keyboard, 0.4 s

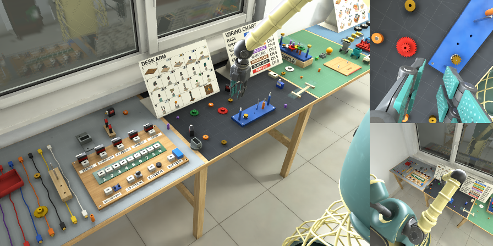R 254 860 1192, -1 100 0, 79 1 -61, 29. Base. Camera 1017, 0 66 75, 100 0 0

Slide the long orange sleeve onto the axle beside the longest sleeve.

B 51 5 10.6
